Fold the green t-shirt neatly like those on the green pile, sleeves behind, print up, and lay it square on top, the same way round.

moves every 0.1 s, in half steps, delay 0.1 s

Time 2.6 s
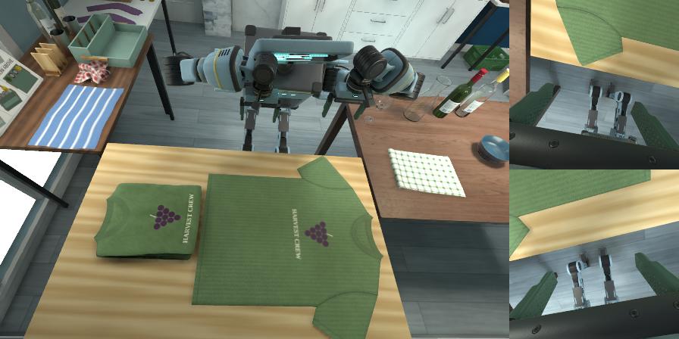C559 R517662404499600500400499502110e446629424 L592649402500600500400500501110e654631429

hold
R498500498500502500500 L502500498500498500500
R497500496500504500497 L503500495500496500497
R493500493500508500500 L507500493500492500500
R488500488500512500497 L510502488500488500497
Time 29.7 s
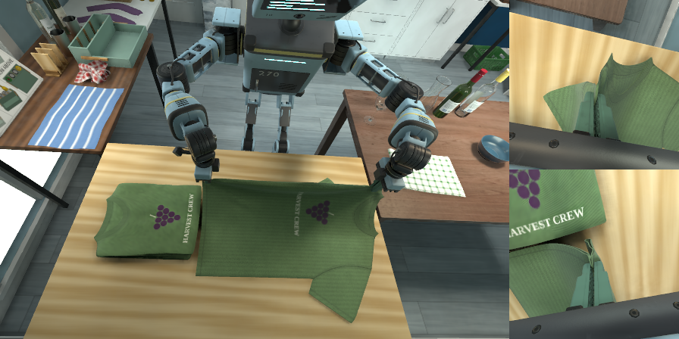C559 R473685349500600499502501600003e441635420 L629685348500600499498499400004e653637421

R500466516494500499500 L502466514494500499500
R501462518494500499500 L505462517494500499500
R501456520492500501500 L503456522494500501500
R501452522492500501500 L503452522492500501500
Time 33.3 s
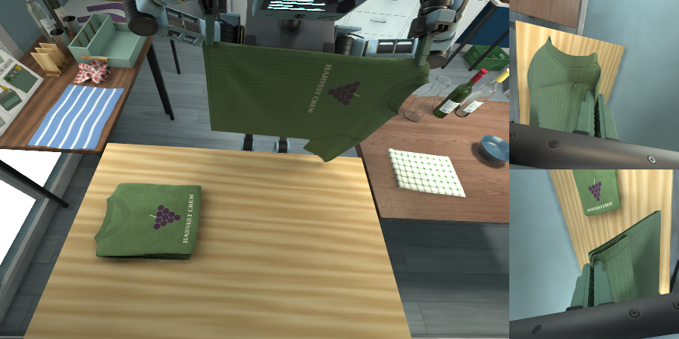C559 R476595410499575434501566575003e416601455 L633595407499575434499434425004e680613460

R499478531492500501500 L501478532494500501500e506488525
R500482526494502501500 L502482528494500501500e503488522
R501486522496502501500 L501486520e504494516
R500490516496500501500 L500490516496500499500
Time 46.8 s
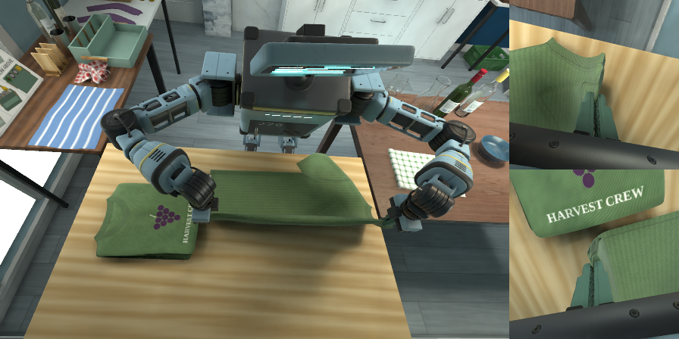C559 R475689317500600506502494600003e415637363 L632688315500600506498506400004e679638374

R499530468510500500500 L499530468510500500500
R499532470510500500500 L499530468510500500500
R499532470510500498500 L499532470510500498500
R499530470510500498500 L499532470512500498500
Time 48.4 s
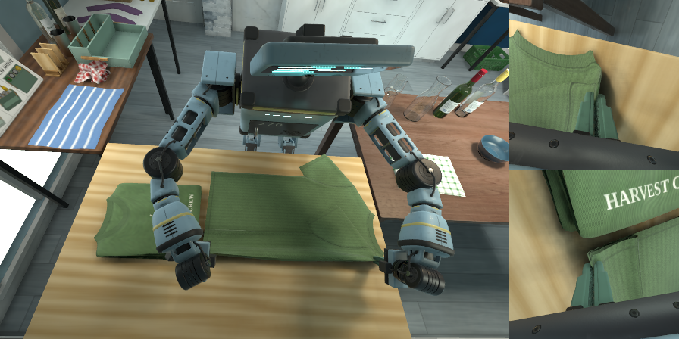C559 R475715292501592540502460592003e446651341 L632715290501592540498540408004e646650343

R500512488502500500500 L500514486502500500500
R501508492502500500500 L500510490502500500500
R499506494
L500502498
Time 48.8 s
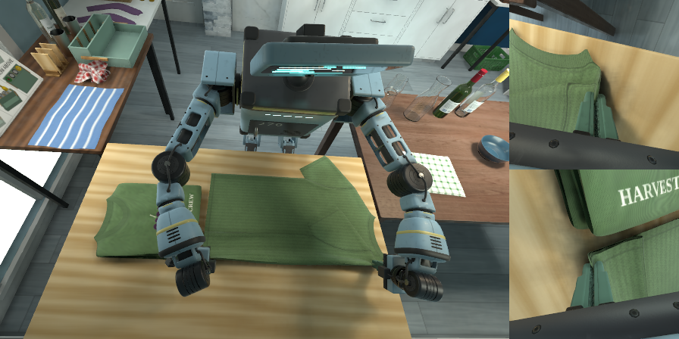C559 R475718290501591542502458591003e451652339 L632718287501591542498542409004e639652339

hold
hold
L500498500502500500500
R500500500502500500500
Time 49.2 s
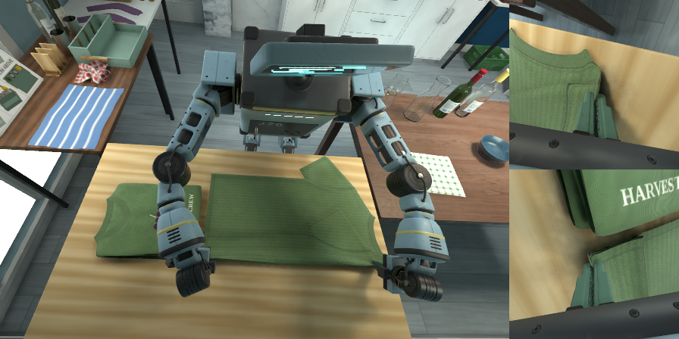C559 R475718290501591542502458591003e452652339 L632718287501591542498542409004e638652339

hold
hold
R500500500500500500512 L500500500500500500511
hold
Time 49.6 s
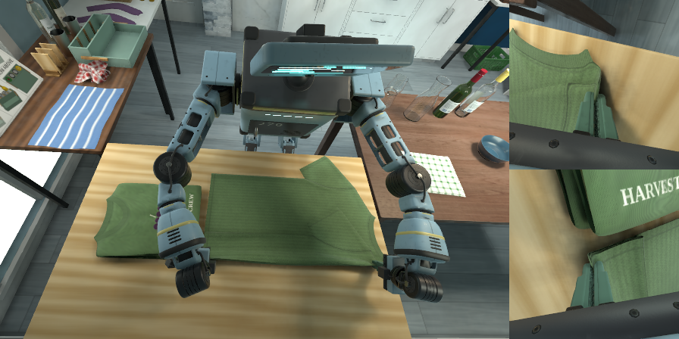C559 R475718290501591542502458591003e452652339 L632718287501591542498542409004e637652339

R500498500500500500525 L502498498500500500524
R500496498 L500496498
R500494498500500500506 L500496498500500500506
L500496498
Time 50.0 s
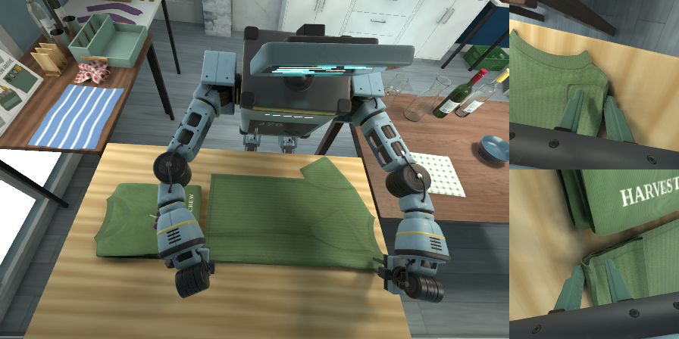C559 R475718290501591542502458591035e452652339 L632718287501591542498542409035e637652339

R502496498 L500496498
R499496496 L500496498
R499494494 L499494496
R501488492498498500500 L498488490498500500500
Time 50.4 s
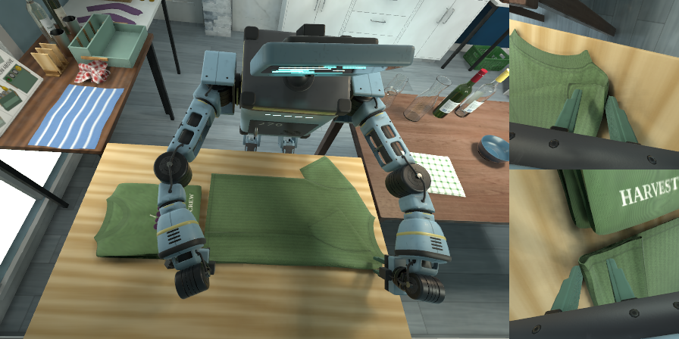C559 R475717289501591542502458591035e453652338 L632717286501591542498542409035e637652338

R500480488496498501500 L500482486496500499500
R500472488492500501500 L500472488492500499500
R501462492486502500500 L501462494486500500500
R500452502482500501500 L500452502482500501500
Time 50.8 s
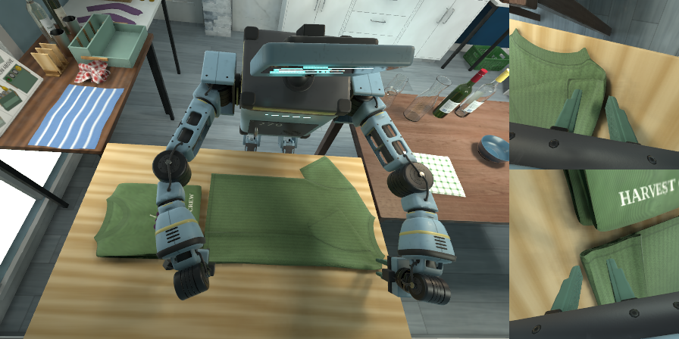C559 R475713287501592539502461592035e453649338 L632713284501592539498539408035e637649338

R498446512478500501500 L500446512480500501500
R499444520476500500500 L501444522476500502500
R500444526476500500500e431464539 L503446530474500502500
R501452532478500499500 L501452532478500501500
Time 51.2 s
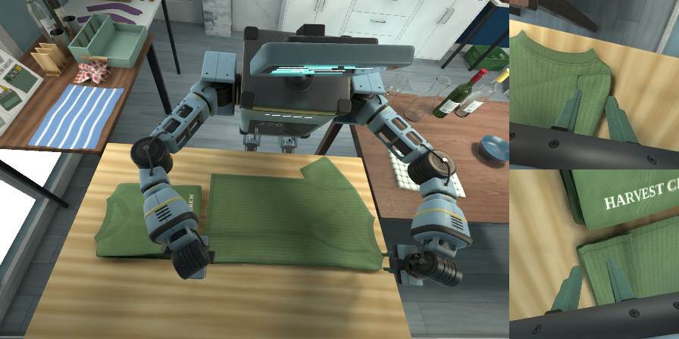C559 R475700289500598521502479598035e439643343 L632700286501598521498521402035e653643346

R501464532482500499500 L499464533482500501500
R501482520 L497482521
R501494506498500500500 L499494506
hold
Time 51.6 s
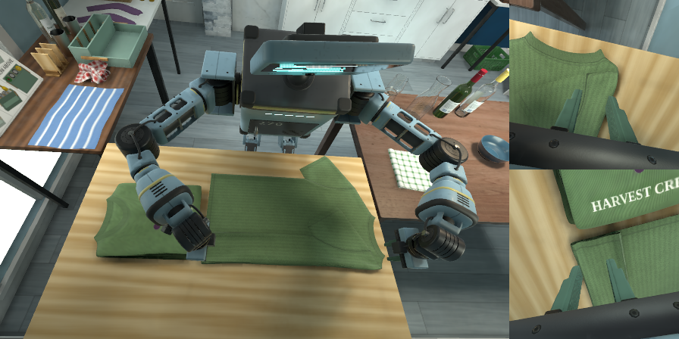C559 R475693295500599510502490599035e429638350 L632693292501599510498510401035e665640356

R500502500
hold
B499497500
B497493500
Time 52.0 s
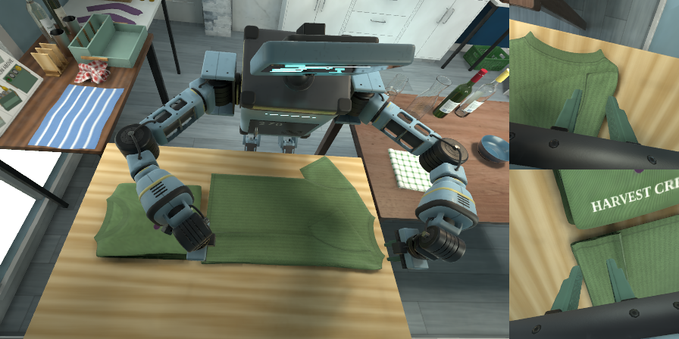C559 R475694295500599510502490599035e429638350 L632694292500599511498511401035e665640356

B495488500
B493482499
B492478499
B491474499
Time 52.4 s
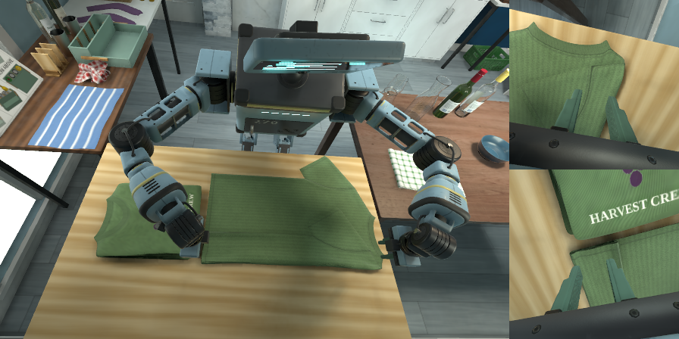C559 R470694297500599510502490599035e424638352 L627694294500599511498511401035e660640357

B489471500
B488468500
B487466499
B487464499
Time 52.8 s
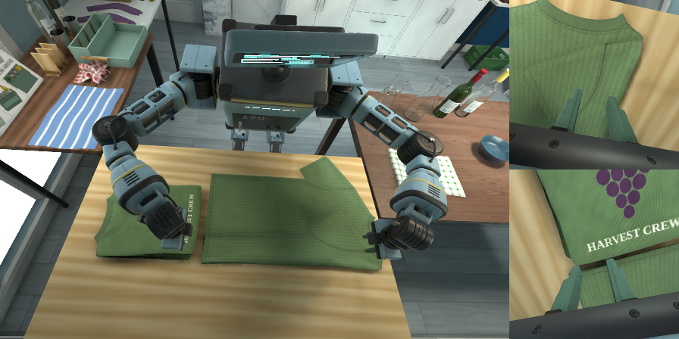C559 R455694302500599510502490599035e411638357 L613694299500599511498511401035e647640362

B486463499
B486463499
B487465499
B488467499
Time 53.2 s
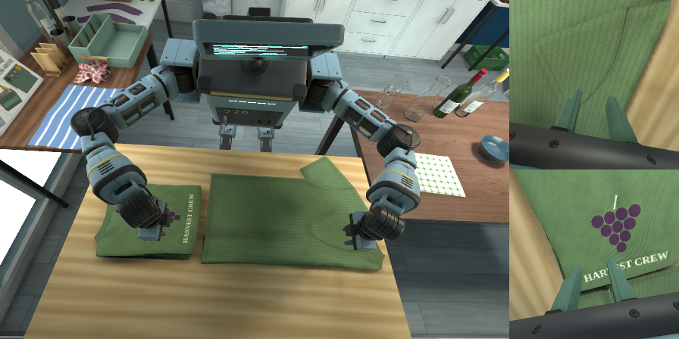C559 R441694308500599510502490599035e395638364 L598694304501599511498511401035e631640368

B488469499
B489471499
B491474500
B493479500
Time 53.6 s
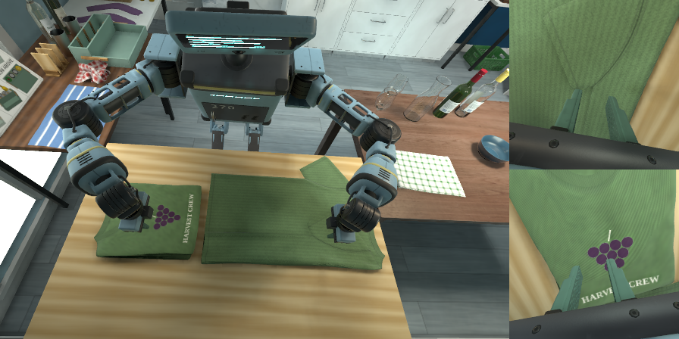C559 R425694314500599510503490599035e381638370 L582694310501599511497511401035e617640373

B494484499
B495488499
B497493500
hold
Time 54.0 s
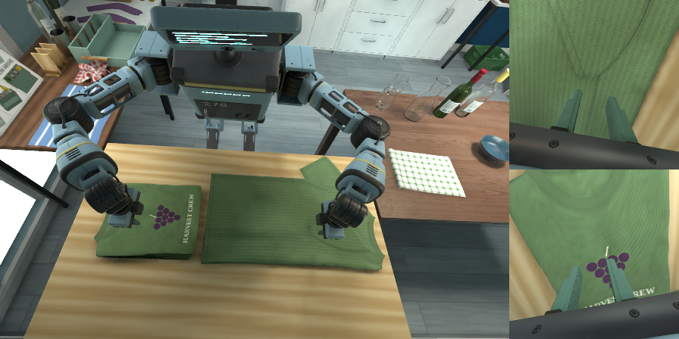C559 R418694317500599510503490599035e373638373 L575694312501599511497511401035e609640376

hold
hold
hold
hold
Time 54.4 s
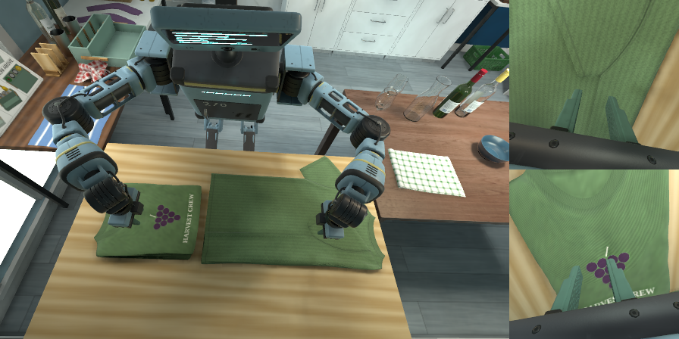C559 R419694317500599510503490599035e372638373 L576694312500599511497511401035e609640376

hold
hold
R505500503 L503500506
R509500509 L508502511
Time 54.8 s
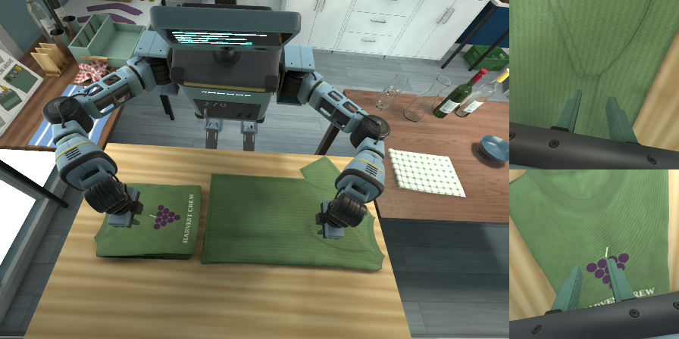C559 R418694317500599510503490599035e372638373 L575694312501599511497511401035e609640376

R517500516498500500500 L514502522498500500500
R525500520 L519504533
R537502529498500500500 L527506546496500501500
R544504536496500501500 L533508556496500501500
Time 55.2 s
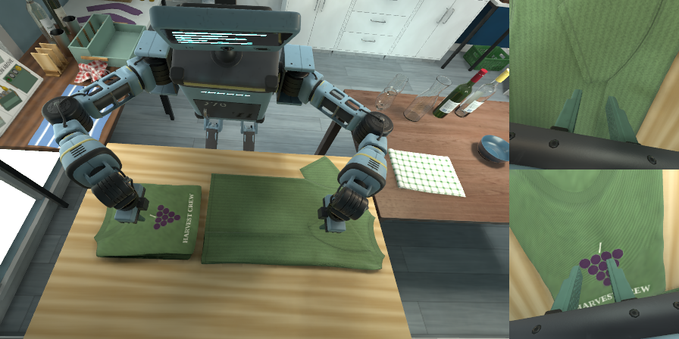C559 R423694321500600509503491600035e372639373 L579694318501600510497510400035e613640380

R547504541496500501500 L536508563496500501500
R549506543496500499500 L535510568496498501500
R551508543496498499500 L533512568496498501500
R549508543496498501500 L533512568496500501500
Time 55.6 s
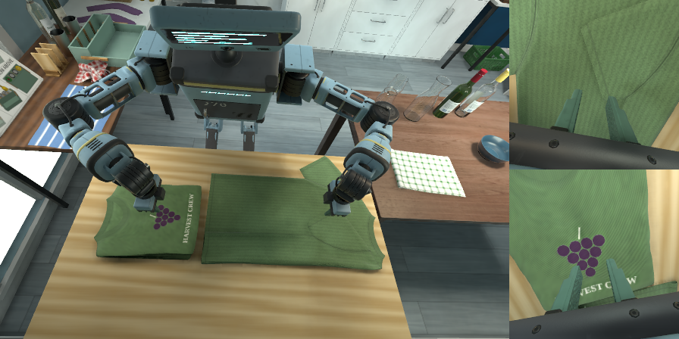C559 R433695330500600506503494600035e372640373 L586696332500600506498506400035e623640394

R549510543496500501500 L531512568496500501500
R547510543 L529514568496500501500
R547510541496500499500 L527514569496500501500
R547512541 L525514569496500501500
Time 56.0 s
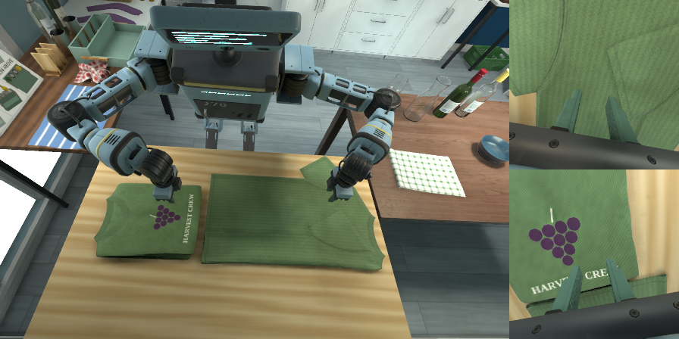C559 R444697339500600503502497600035e375641371 L593699347500600502498502400035e630640411

R545514544498500500500e522502485 L523516569
R545514544498500500500 L521516570
R545514544 L519518570500498500500
R545518544 L517518572
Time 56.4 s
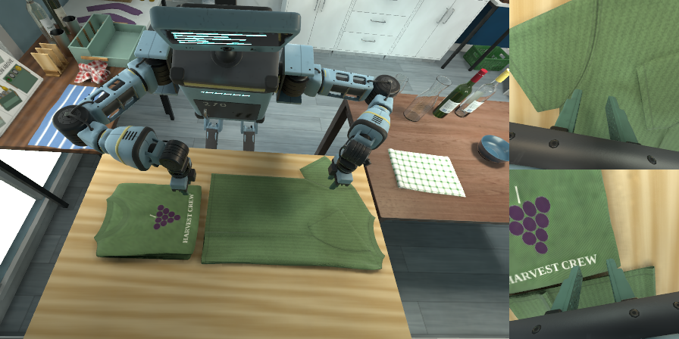C559 R454700348500600500502500600035e379642368 L598702362500600500498500400035e634638428

R545522542 L517520572500500500500
R543526544 L517520570e498490577
R543528544 L515522573
R541528542 L515524571
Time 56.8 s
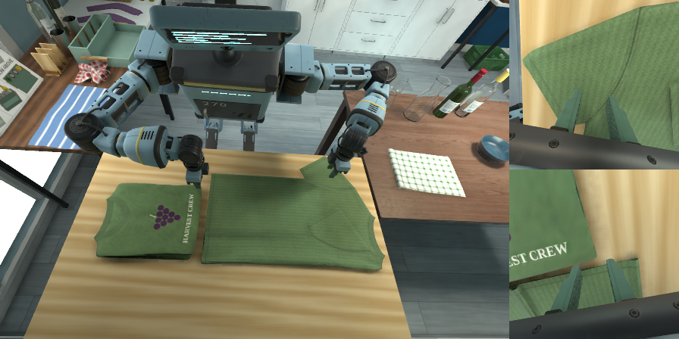C559 R464705358500600500502500600035e386645364 L601707378500600500498500400035e633635445

R539530541 L513524569
R536528537 L510520563
R529526532 L508518553
R524520525 L506516542
